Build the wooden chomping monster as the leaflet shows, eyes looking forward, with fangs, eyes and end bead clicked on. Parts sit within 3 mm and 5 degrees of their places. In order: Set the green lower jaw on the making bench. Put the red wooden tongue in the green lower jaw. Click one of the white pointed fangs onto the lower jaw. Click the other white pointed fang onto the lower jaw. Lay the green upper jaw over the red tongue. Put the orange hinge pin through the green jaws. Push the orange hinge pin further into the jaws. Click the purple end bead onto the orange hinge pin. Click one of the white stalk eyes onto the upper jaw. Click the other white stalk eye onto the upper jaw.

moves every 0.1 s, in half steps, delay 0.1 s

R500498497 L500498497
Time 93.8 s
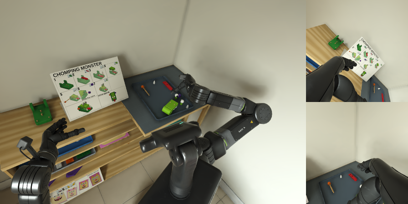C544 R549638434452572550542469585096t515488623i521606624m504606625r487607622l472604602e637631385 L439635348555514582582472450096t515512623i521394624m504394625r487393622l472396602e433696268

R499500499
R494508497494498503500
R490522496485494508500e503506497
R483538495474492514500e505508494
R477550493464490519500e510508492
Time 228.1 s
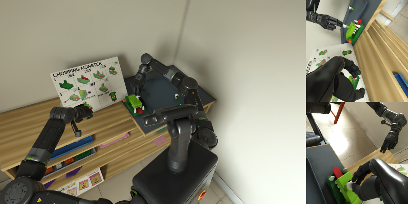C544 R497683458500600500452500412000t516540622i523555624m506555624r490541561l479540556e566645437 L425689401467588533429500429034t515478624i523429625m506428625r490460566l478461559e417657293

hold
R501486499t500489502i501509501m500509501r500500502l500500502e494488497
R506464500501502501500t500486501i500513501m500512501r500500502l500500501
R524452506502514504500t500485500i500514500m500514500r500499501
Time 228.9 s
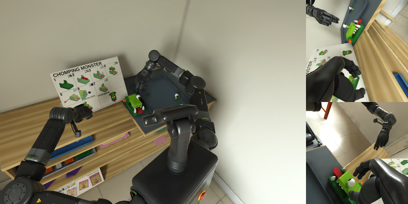C544 R505675461495600502436499423037t515521624i524573625m506573625r490540565l478540559e581643437 L424689400467588534429501429034t515478624i523429625m506428625r490460566l478461559e417657293

R616514533509576519500
R613516533514578518500
R613516533515576516500
R612516534516578515500
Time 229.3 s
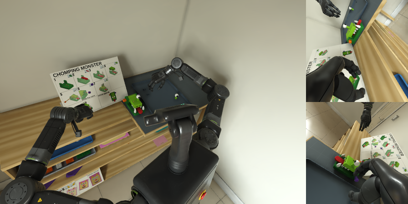C544 R526678469487598513407492463038t515520624i524573625m506574625r490540566l479539560e614649429 L425689401467588533429500429034t515478624i523429625m506428625r490460566l478461559e417657293

R612514534516576515500
R612516534519578512500
R612516534520578510500e575536420
R603518532519574506500e558530431
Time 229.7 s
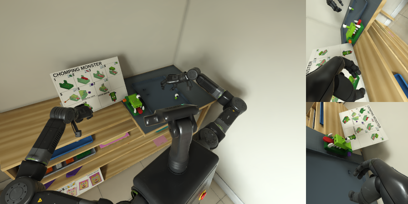C544 R548682477488595530402484512038t515520624i524573625m506574625r490540566l479539560e635656414 L425689401467588533429500429034t515478624i523429625m506428625r490460566l478461559e417657293

R589522530517564505500e543526444
R566528525514548502500
R540538518510528501500
R516534509504512498500
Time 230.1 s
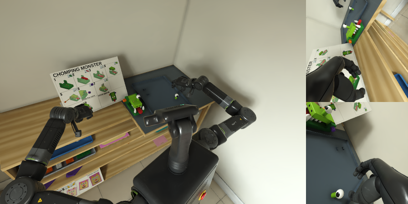C544 R565686484500590543416476549038t515520624i524573625m506574625r490540566l479539560e644661402 L425689401467588534430500429034t515478624i523429625m506428625r490460566l478461559e417657293

R503520503
hold
R500498497
hold
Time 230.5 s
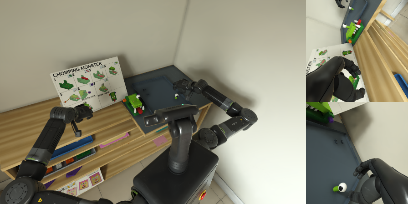C544 R567691485503589545419476553038t515520624i524573625m506574625r490540566l479539560e645661401 L425689401467588533429500429034t515478624i523429625m506428625r490460566l478461559e417657293

hold
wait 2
R500496500
hold
hold
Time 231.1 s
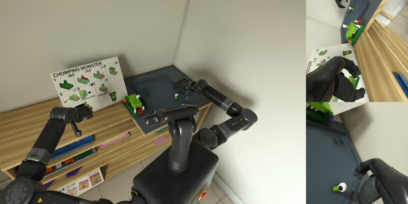C544 R568691486503589545419476553038t515520624i524573625m506574625r490540566l479539560e645661401 L425689401467588533429500429034t515478624i523429625m506428625r490460566l478461559e417657293

R500496497
hold
R500500497
R501520501
R502544504
R502554507
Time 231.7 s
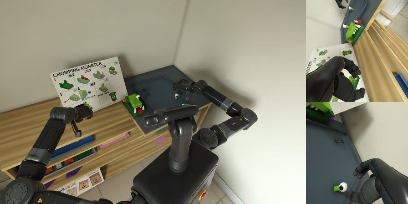C544 R568693486503590545419476553038t515520624i524573625m506574625r490540566l479539560e645661401 L425689401467588533429500429034t515478624i523429625m506428625r490460566l478461559e417657293

R500552508
R502540507
R502528504
R500514500
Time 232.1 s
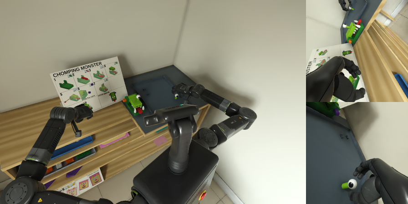C544 R568703488503590544419476553038t515520624i524573625m506574625r490540566l479539560e645660402 L425689401467588533429500429034t515478624i523429625m506428625r490460566l478461559e417657293

hold
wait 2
Rt500506500i500496500m500495500
hold
Ri500496500m500495500
